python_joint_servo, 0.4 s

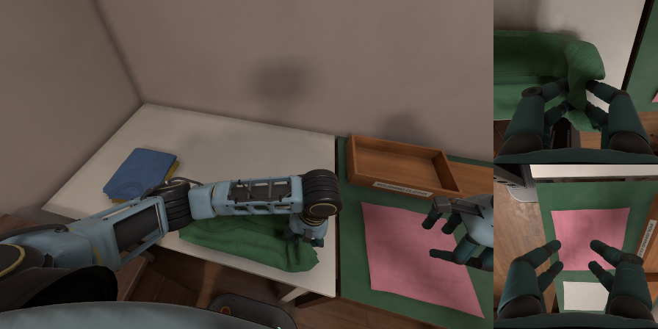R joints 119 90 -114 132 93 -93 44, 345 -327 191, 0 0 -100, 100 -2 0, 40, tips 19 -28 131, 19 28 131, -19 28 131, -19 -28 131. L joints 47 3 -72 99 48 -103 170, 339 -80 53, 0 -6 -100, -3 -100 6, 3, tips 19 11 128, 19 -8 127, -19 -8 128, -19 10 128. Torso joints 680. Base. Head 14 52. Camera 126 17 594, 60 15 -78, 25 -97 0
right.servo_j([2.077, 1.568, -1.989, 2.309, 1.628, -1.629, 0.764])
right.gripper.move(0.040)
right.move_thumb(0.019, -0.028, 0.131)
right.move_index(0.019, 0.028, 0.131)
right.move_middle(-0.019, 0.028, 0.131)
right.move_ring(-0.019, -0.028, 0.131)
left.servo_j([0.813, 0.055, -1.261, 1.723, 0.835, -1.805, 2.974])
left.gripper.move(0.003)
left.move_thumb(0.019, 0.011, 0.128)
left.move_index(0.019, -0.008, 0.127)
left.move_middle(-0.019, -0.008, 0.128)
left.move_ring(-0.019, 0.010, 0.128)
torso.move(0.680)
base.move(0.000, 0.000, 0.000)
head.move(0.249, 0.899)

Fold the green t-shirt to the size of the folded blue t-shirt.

right.servo_j([2.076, 1.567, -1.989, 2.309, 1.628, -1.629, 0.765])
right.move_thumb(0.019, -0.029, 0.131)
right.move_index(0.019, 0.028, 0.132)
left.servo_j([0.804, 0.095, -1.236, 1.776, 0.848, -1.803, 2.971])
left.gripper.move(0.000)
left.move_thumb(0.019, -0.009, 0.118)
left.move_index(0.019, 0.021, 0.109)
left.move_middle(-0.019, 0.021, 0.108)
left.move_ring(-0.019, -0.021, 0.108)
